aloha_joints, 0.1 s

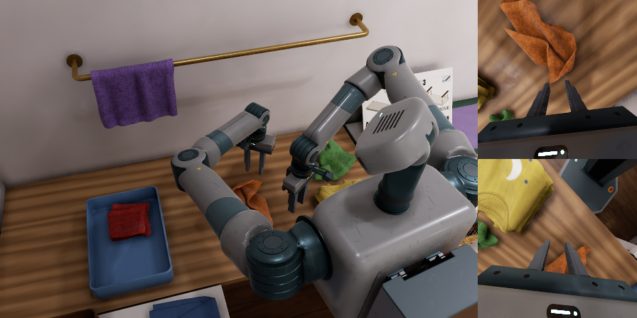R joints 96 18 -122 124 -103 61 -97, 435 -59 920, 0 0 -100, -41 91 1, 40. L joints 73 8 -89 72 75 -84 20, 660 -15 890, 0 0 -100, 70 72 0, 39. Torso joints 807. Base. Camera -296 489 2099, 62 -29 -73, -42 -91 0
[1.277, 0.148, -1.551, 1.250, 1.300, -1.460, 0.341, 0.31, 1.675, 0.321, -2.138, 2.158, -1.804, 1.071, -1.700, 0.31, 0.807, 0.000, 0.000, 0.000]

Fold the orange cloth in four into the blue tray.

[1.265, 0.136, -1.536, 1.244, 1.286, -1.469, 0.501, 0.31, 1.662, 0.269, -2.150, 2.125, -1.807, 1.052, -1.889, 0.31, 0.807, 0.000, 0.000, 0.000]
